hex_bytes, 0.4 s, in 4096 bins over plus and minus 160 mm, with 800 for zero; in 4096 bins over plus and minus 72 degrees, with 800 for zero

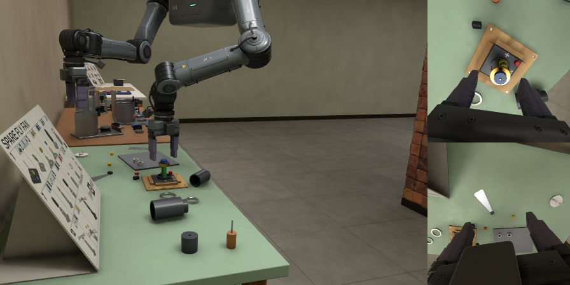R -466 178 1281, 0 100 0, -61 0 79, 94. L -159 337 1220, -1 100 0, 79 1 61, 70. Base. Camera 438, 1 23 97, 100 -3 0

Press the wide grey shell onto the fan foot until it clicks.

8008008008008008000005876AB7518F086064F411800800800
